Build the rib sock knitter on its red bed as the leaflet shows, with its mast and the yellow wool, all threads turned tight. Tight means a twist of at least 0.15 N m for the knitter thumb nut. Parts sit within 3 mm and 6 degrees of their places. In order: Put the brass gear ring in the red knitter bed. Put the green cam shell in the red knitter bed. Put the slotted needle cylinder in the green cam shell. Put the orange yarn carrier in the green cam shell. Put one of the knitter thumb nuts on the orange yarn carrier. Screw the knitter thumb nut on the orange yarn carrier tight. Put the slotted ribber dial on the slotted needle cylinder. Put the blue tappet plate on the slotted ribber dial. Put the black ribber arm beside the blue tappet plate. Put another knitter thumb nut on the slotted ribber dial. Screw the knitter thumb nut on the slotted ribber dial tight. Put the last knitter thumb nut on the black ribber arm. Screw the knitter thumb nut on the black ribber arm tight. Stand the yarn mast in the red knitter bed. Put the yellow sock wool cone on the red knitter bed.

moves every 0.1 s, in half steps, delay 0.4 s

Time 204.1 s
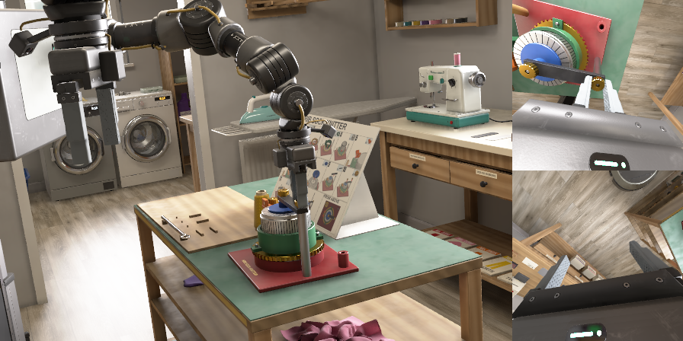C513 R448535456500600500507500600110e389449445 L514596587500600500517500402022e472500626

L500502500500620500500e501498498
L500502500500620500500e501500498
L500502500500620500500e501500498
L500502500500622500500e503502499
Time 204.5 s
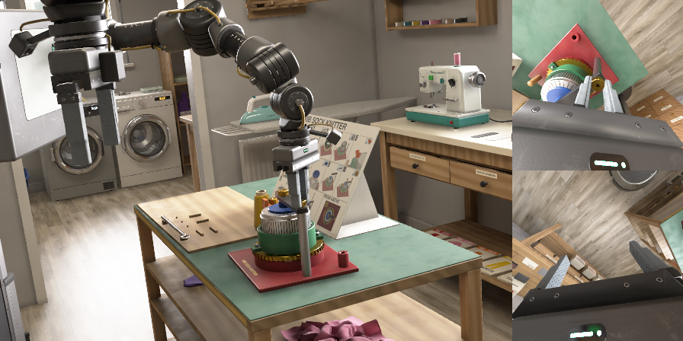C513 R448535456500600500507500600110e389449445 L514596587500600500436500423022e472500626

L500502500500614500500
L500502500500574500500
L500502500500530500500
hold
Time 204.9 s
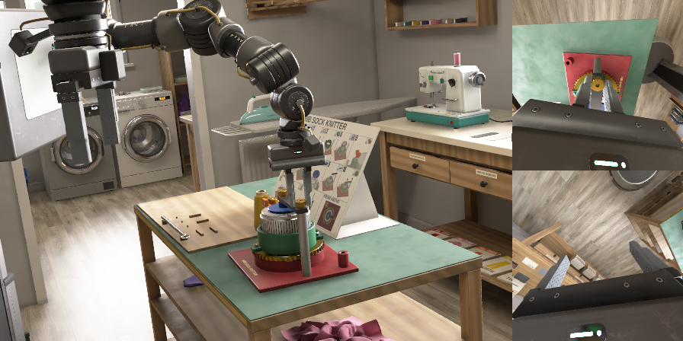C513 R448535456500600500507500600110e389448444 L514596587500600500400500497022e472500626

hold
L500502500500498500510
hold
hold
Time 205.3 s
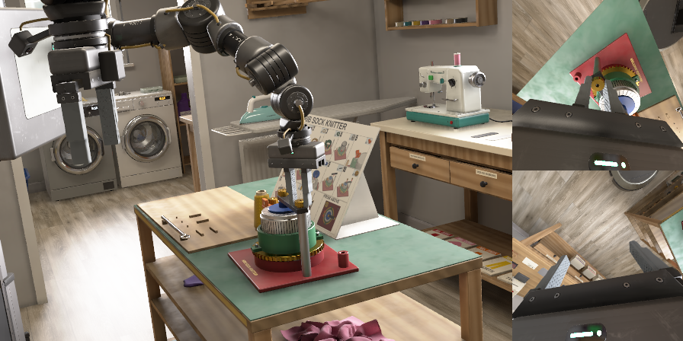C513 R448535455500600500507500600110e389448444 L514596587500600500413500549022e472498625

hold
L500498500500492500500
L500496500500452500500
L500496500500408500500
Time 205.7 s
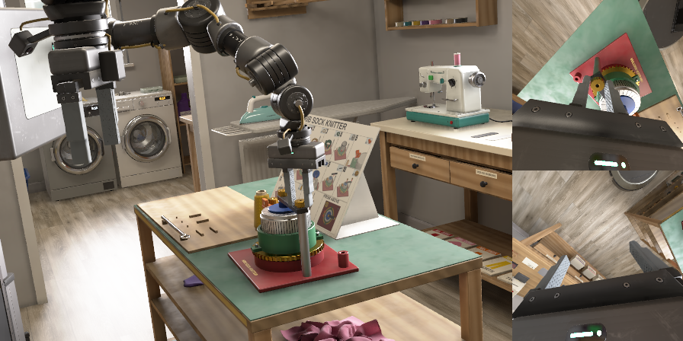C513 R448535456500600500507500600110e389448444 L514596587500600500413500549032e472498625

L499498502500384500500
L499498502500380500500
L500500500500380500500
L502500501500380500500
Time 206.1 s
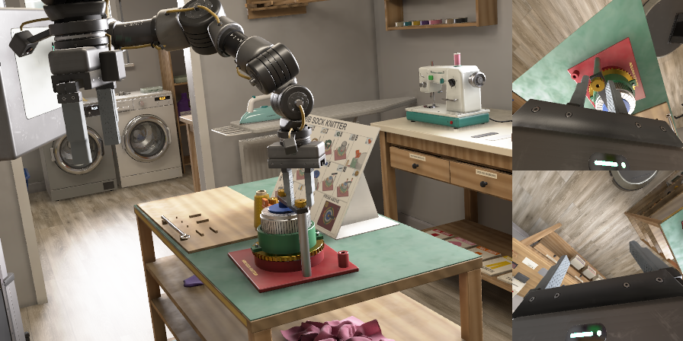C513 R448535455500600500507500600110e389448444 L514596587500600500404500529032e472499625

L500500500500378500500
L500500500500380500500e501508503
L500500500500380500500e499494502
L499498502502380501500
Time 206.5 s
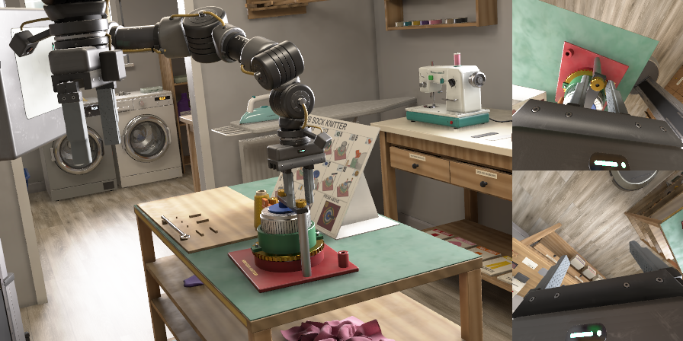C513 R448535456500600500507500600110e389448444 L514596587500600500415499447032e472504627

L500498500500378500500e499500502
L498502499500378500500e499500502
L500500500500380500500e499494502
L499500502500378500500
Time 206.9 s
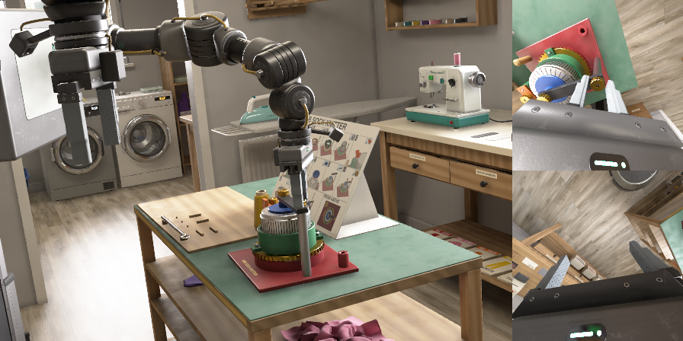C513 R448535455500600500507500600110e389448444 L514596587500600499484499401032e472507628

L499498502500378500500e500500500
L499500502500378500500e500496500
L500500500500380500500e502496497
L500502500500380500500e502504497
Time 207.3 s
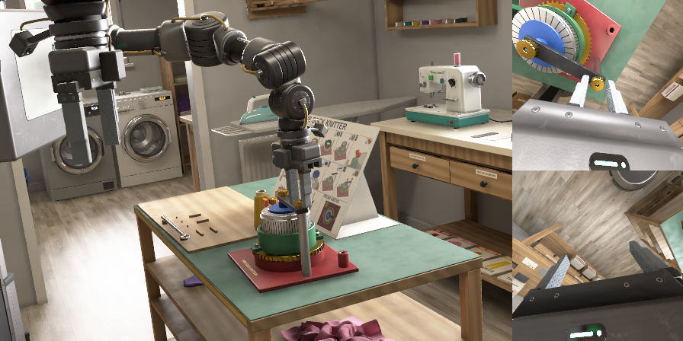C513 R448535455500600500507500600110e389449445 L514596587500600500564500423032e473507628

L501498498500380500500e501500494
L499498502500380500500e500498500
L499500502500380500500e501500498
L500500500500388500468
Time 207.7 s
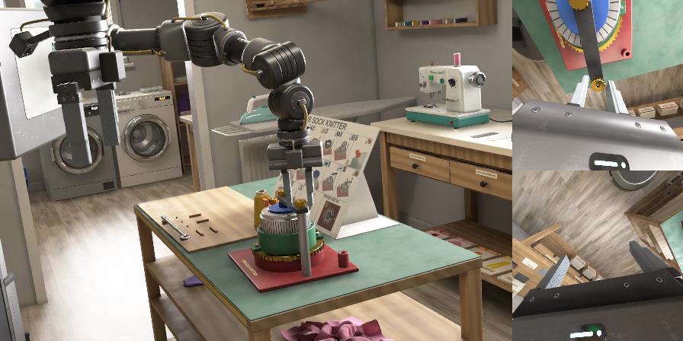C513 R448535455500600500507500600110e389448444 L514596587500600500600500499032e473507628

L500500500500426500500e499504497
hold
hold
L500500500500508500500
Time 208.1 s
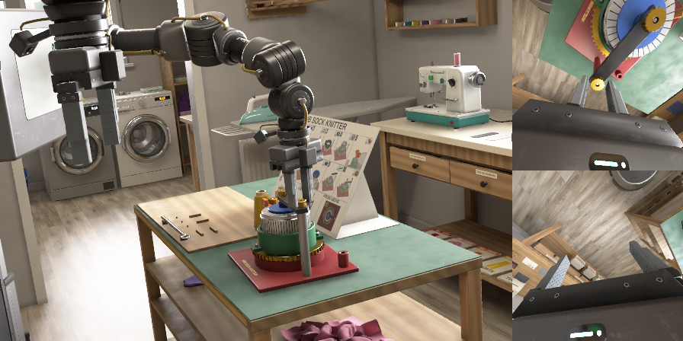C513 R448535456500600500507500600110e389448445 L514596587501600500567499574032e472507627

L500500500500548500500
L500500500500592500500
L500502500500616500500
L500502500500622500500
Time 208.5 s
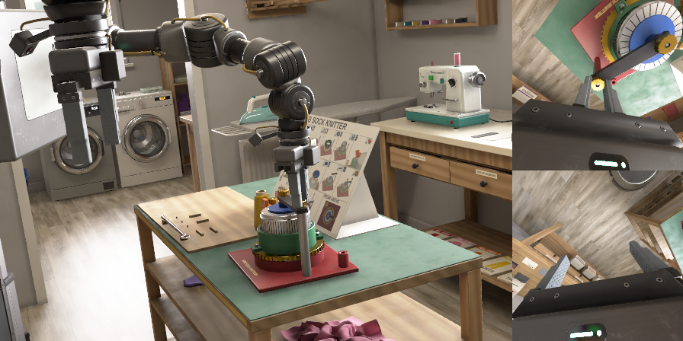C513 R448535455500600500507500600110e389449445 L514596587500600501549499587022e472507627

L500502500500622500500e500466496
L500502500500620500500e499472495
L500502500500620500500e499486497
L500502500500620500500e500496500
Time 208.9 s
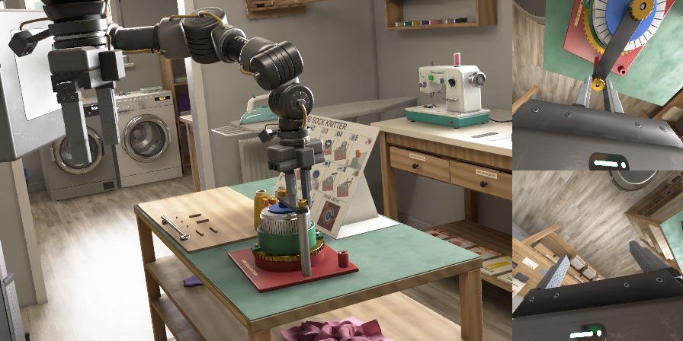C513 R448535455500600500507500600110e389449445 L514596587501600500591499541022e472505627

L500502500500620500500e500498500
L500502500500620500500e500504500
L500502500500620500500e498506499
L500502500500622500500e498506499
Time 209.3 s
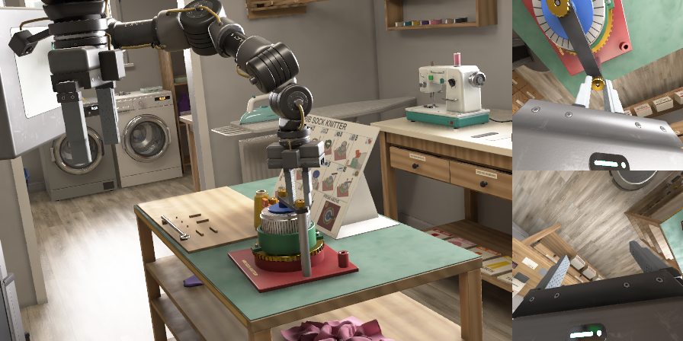C513 R448535456500600500507500600110e389448444 L514596587500600500591499458022e472500626

L500502500500622500500e499500497
L500502500500622500500e499500497
L500502500500620500500e501500498
L500502500500620500500e501502498
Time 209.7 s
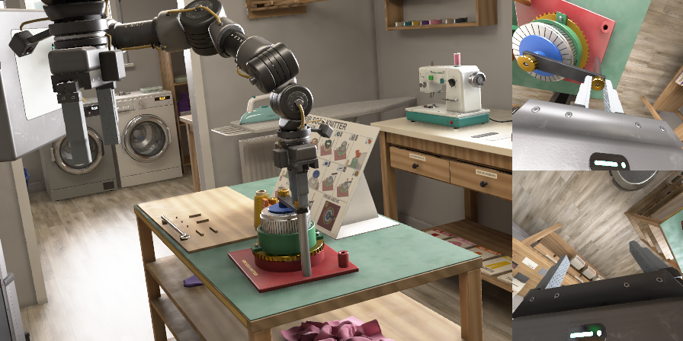C513 R448535456500600500507500600110e389449445 L514596587500600499528500404022e472500626

L500502500500622500500e501502498
L500502500500622500500e501502498
L500502500500620500500e501500498
L500502500500620500500e502506501
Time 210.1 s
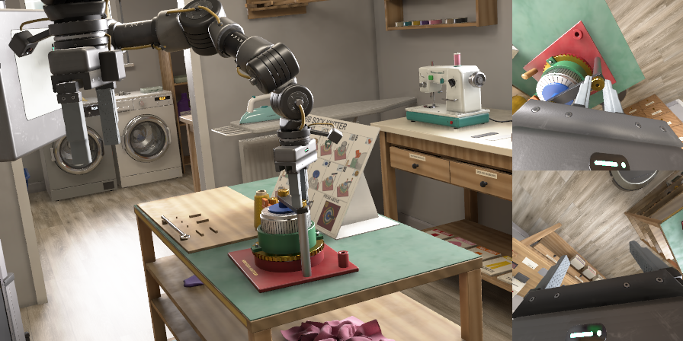C513 R448535456500600500507500600110e389449445 L514596587500600500446500416022e472500626

L500502500500620500500e502508501
L500502500500614500500
L500502500500574500500
L500502500500530500500
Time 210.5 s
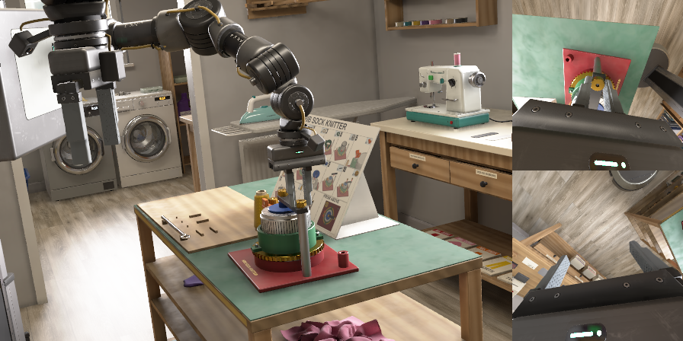C513 R448535455500600500507500600110e389448444 L514596587500600500401500486022e472500626

hold
hold
L500502500500500500510
hold
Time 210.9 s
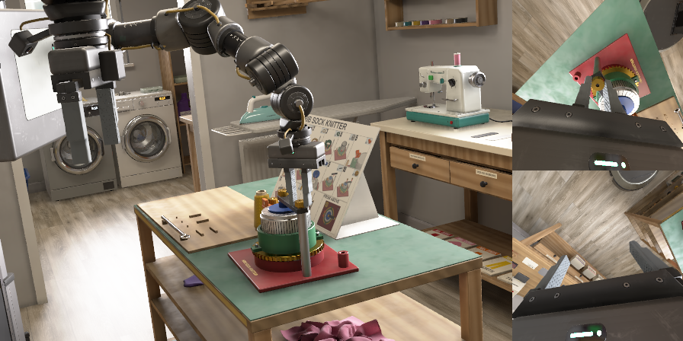C513 R448535456500600500507500600110e389449445 L514596587500600500413500549022e472499625

hold
hold
L500498500500492500500
L498496499500452500500
L500496500500408500500
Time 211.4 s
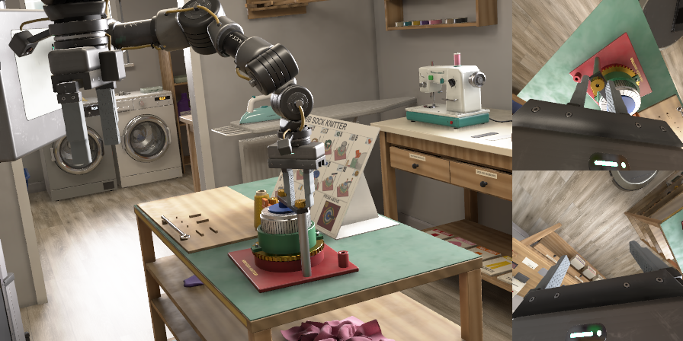C513 R448535456500600500507500600110e389449445 L514596587500600500413499550032e472499625

L499498502500384500500
L502498501500378500500
L499500502500380500500
L500500500500378500500
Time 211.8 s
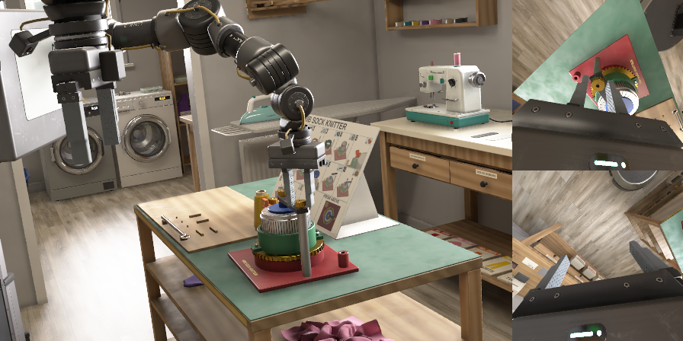C513 R448535455500600500507500600110e389449445 L514596587500600500408500538032e472500625

L499500502500380500500e501514505
L500500500500380500500e502504501
L500500500501380498500e503500499
L500500500500380500500e500500500
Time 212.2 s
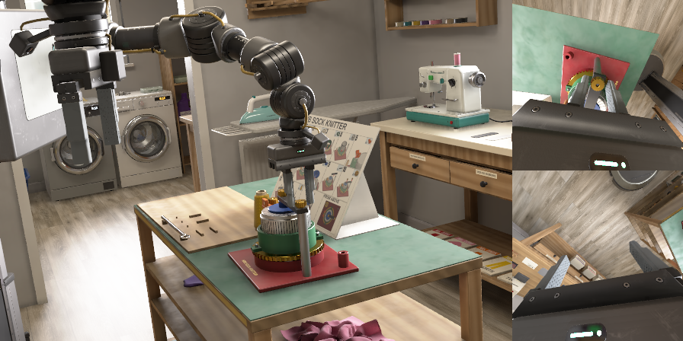C513 R448535455500600500507500600110e389449445 L514596587499600500410499457032e472505627

L500498500500380500500e500498500
L499500502500380500500e502498501
L500500500500380500500e499504502
L500498500500378500500e501498498
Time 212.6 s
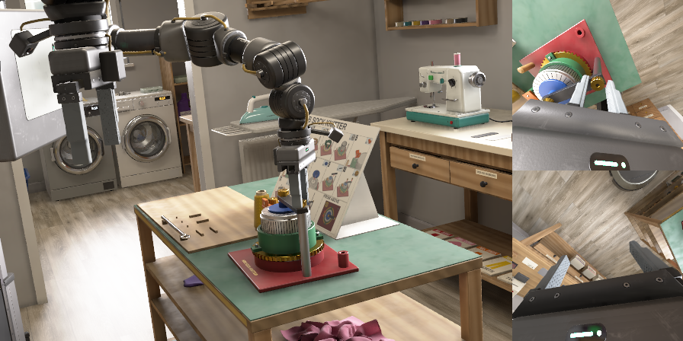C513 R448535456500600500507500600110e389449445 L514596587500600500474500404032e472507628

L499500502500378500500e500500500
L500498500500380500500e498494499
L499502502500380500500e501498498
L500500500500380500500
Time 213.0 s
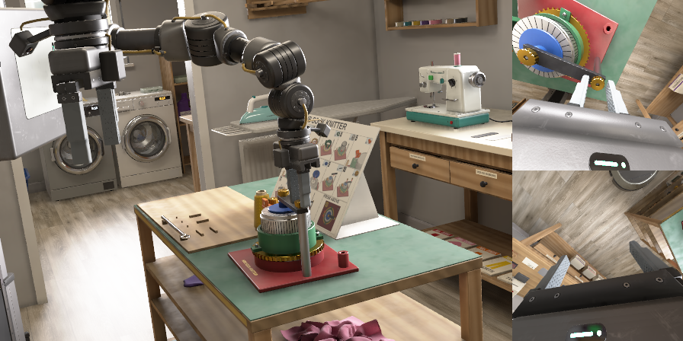C513 R448535455500600500507500600110e389448444 L514596587500600500555499417032e473507628

L500498500500378500500e499502497
L499502502499380502500e502498497
L500500500500378500500e498496496
L500500500500386500468e500496496
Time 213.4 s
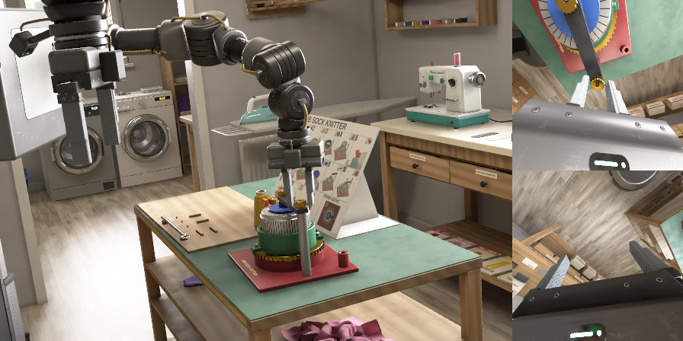C513 R448535456500600500507500600110e389449444 L514596587501600500599499487032e473506628

L498498499500428500500
L499498502500472500500
L499500502
L500502500500500500500
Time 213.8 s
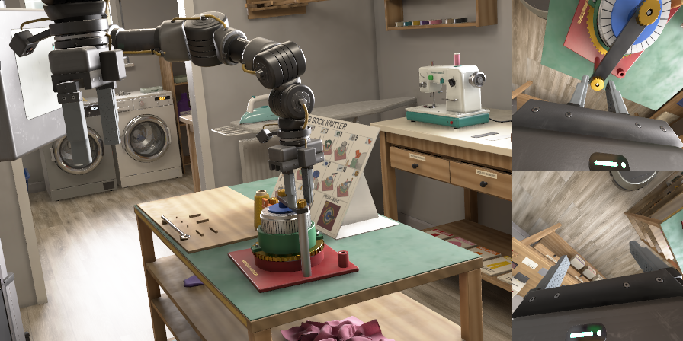C513 R448535456500600500507500600110e389448445 L514596587500600500574500567032e472507627

hold
L500502500500508500500
L500502500500548500500
L500504500500592500500
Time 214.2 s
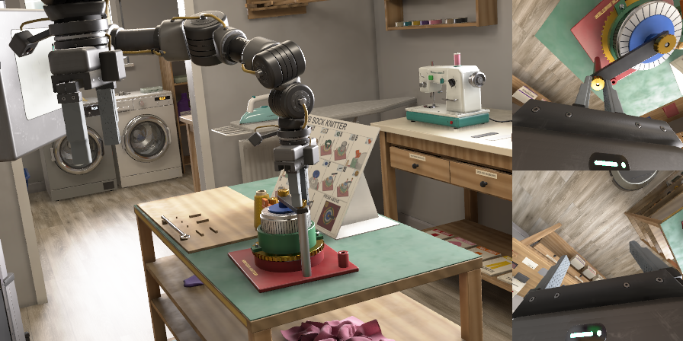C513 R448535455500600500507500600110e389448445 L514595587500600501549499587022e472506627

L500504500500616500500e499472497
L500504500500620500500
L500504500500620500500
L500504500500622500500e500488500
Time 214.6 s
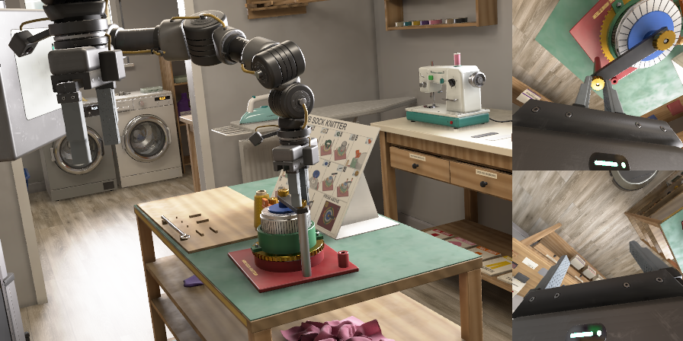C513 R448535456500600500507500600110e389448445 L514595587500600501560499580022e472506627

L500504500500622500500e500496500
L500504500500622500500e499506502
L500504500500622500500e498502499
L500504500500620500500e498504499
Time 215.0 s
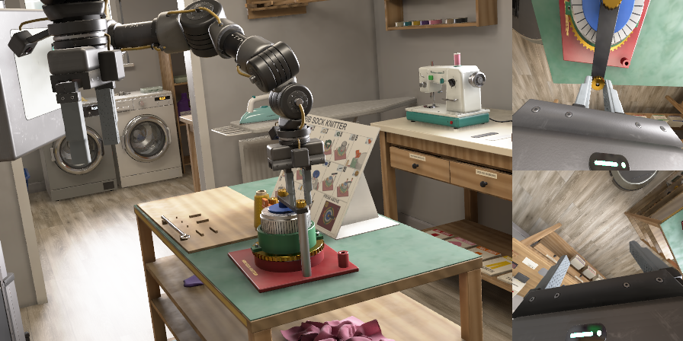C513 R448535456500600500507500600110e389448445 L514596587501600500599499510022e472500626

L500504500500620500500e498504499
L500504500500622500500e498506499
L500504500500620500500e498504499
L500504500500622500500e499498497
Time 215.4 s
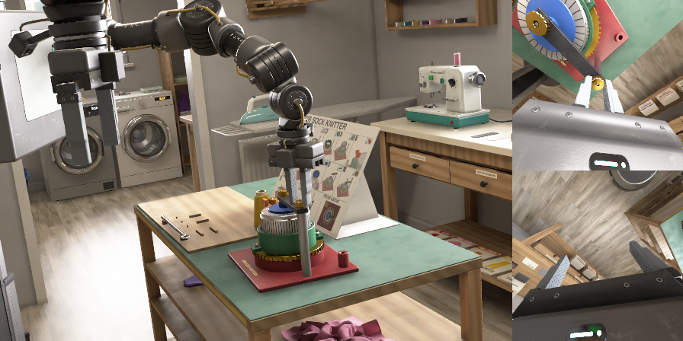C513 R448535456500600500507500600110e389449445 L514596587500600500573499431022e472500626

L500504500500622500500e499502497
L500504500500620500500e501502498
L500504500500620500500e501504498
L500504500500622500500e499502497
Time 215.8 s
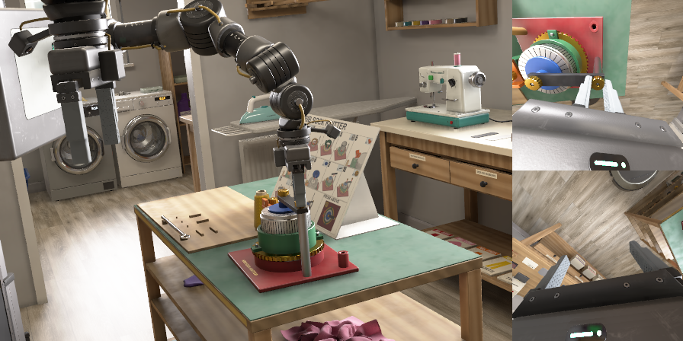C513 R448535456500600500507500600110e389448445 L514596587500600499496499400022e472500626

L500504500500620500500e501504498
L500504500500622500500e501504498
L500504500500622500500e499502497
L500504500500614500510e500506500
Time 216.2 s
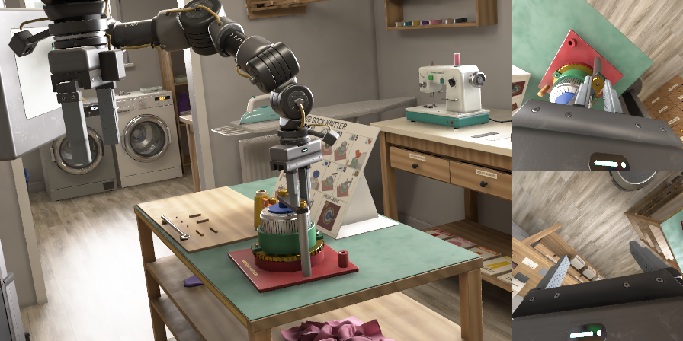C513 R448535456500600500507500600110e389448444 L514596587500600500422499438022e472500626

L500504500500574500500
hold
hold
L500500500500492500500
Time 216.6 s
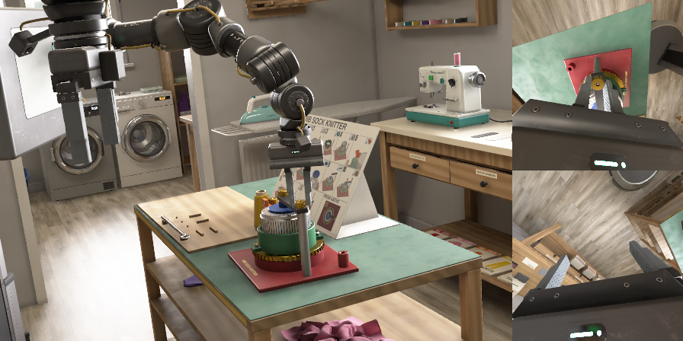C513 R448535456500600500507500600110e389448444 L514596587500600500402500518022e472500626

L498498499500456500500
L498496499500416500500
L500496500500394500500
L502498501500398500468
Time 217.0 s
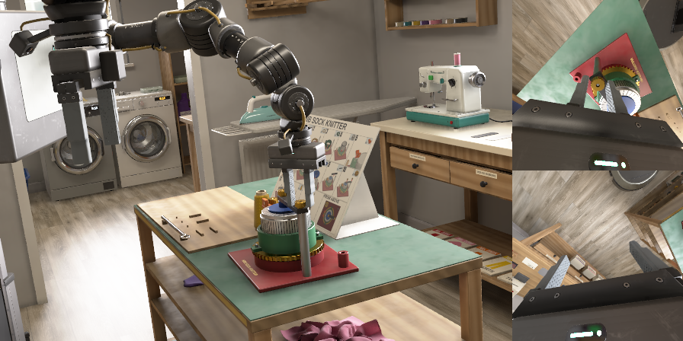C513 R448535455500600500507500600110e388449445 L514596587500600500413499549032e472500626

L501500503500432500500
hold
hold
L500500500500504500500
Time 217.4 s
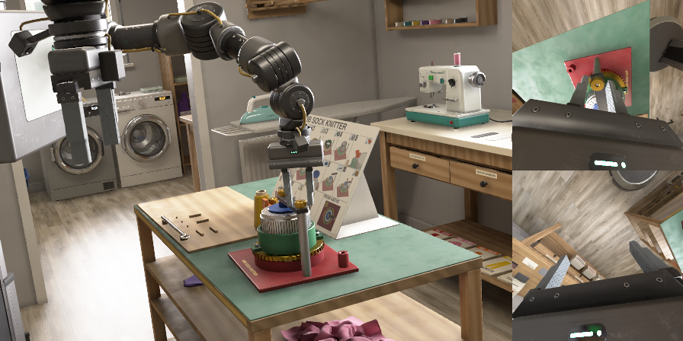C513 R448535455500600500507500600110e388449445 L514596587499600500400500503032e472503626

L500500500500520500500
L500502500500534500500
L500502500500528500500
L500502500500514500500
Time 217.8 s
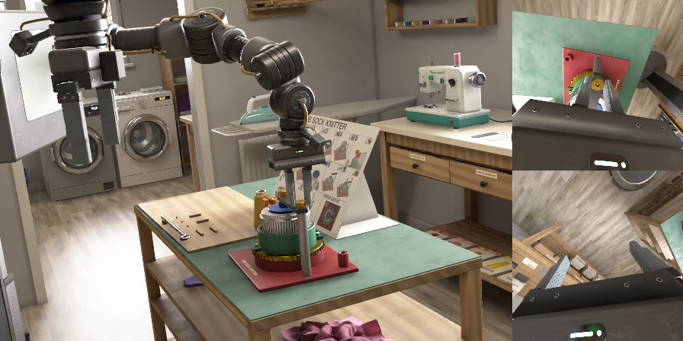C513 R448535455500600500507500600110e388449445 L514596587499600500404499473023e472505627

hold
hold
L500502500500522500500
L500502500500540500500
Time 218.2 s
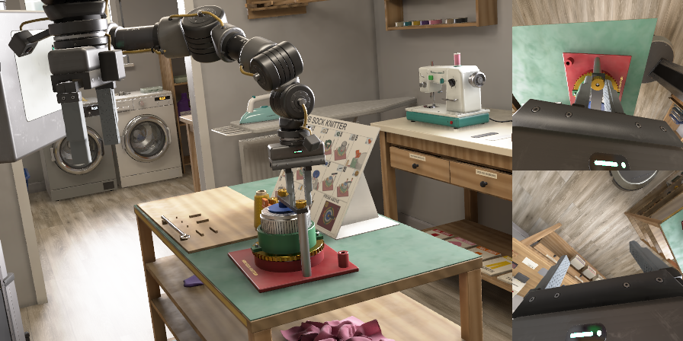C513 R448535456500600500507500600110e388449445 L514596587499600500401499488023e472504627

L500502500500534500500
L500502500500516500500
hold
hold
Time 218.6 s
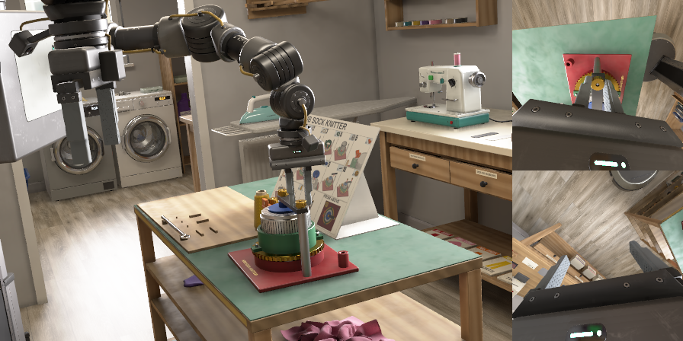C513 R448535456500600500507500600110e388449445 L514596587499600500400499494023e472503627

L500502500500502500510
hold
hold
hold
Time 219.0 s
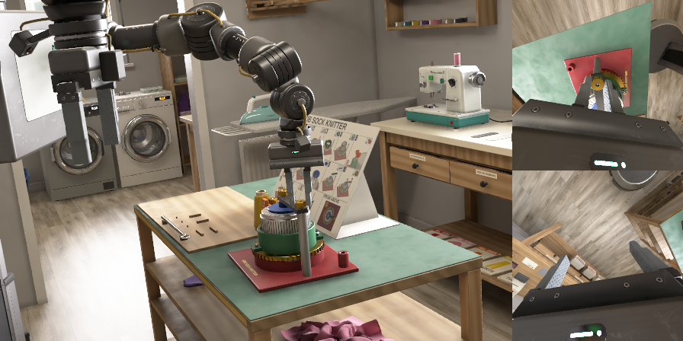C513 R448535456500600500507500600110e388449445 L514596587499600500400499509023e472502626

L498486503
L493460508
L474452531500496500500
L446470563500490500500
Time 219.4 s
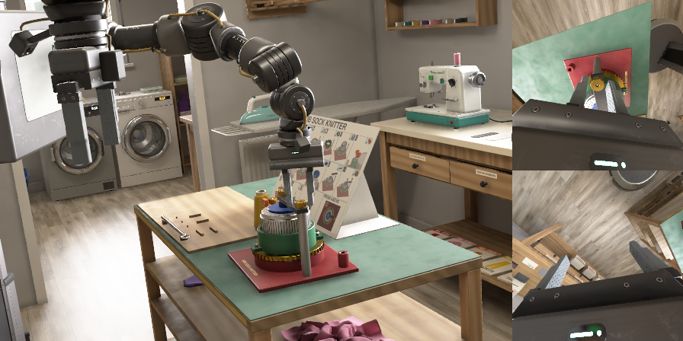C513 R448535455500600500507500600110e388449445 L514596587499600500400499509033e472503626

L424490592500486500500
L415498603500484500500
L412506604499484502500
L414522598499484502500
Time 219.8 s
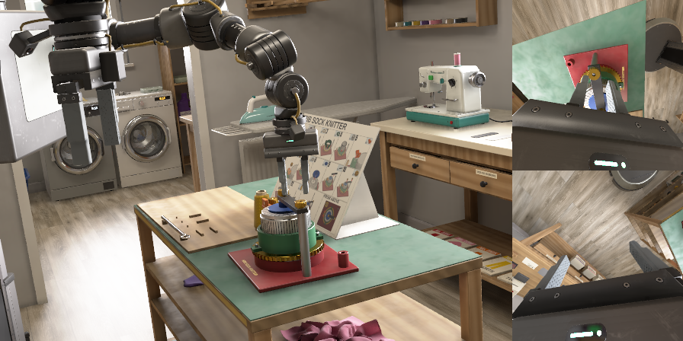C513 R448535455500600500507500600110e388449445 L510589591500600501400500508033e473497631

L416534594499486502497
L417544592501486503500
L417546595502486501500
L420546594502486501500
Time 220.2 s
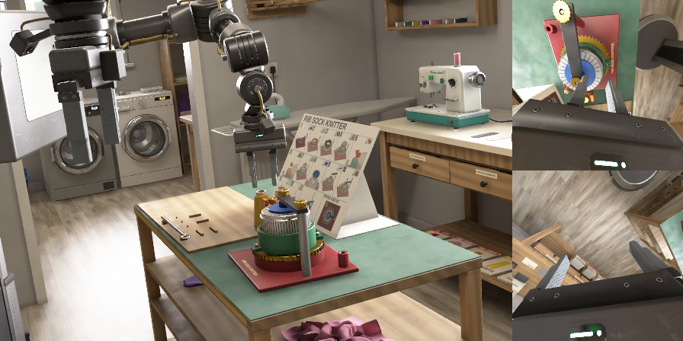C513 R448535456500600500507500600110e388449445 L493590611500600500400500497033e474494659

L419546596503486502500
L418546598510484503500e470526566
L418544598524484507500
L416544601540486510500
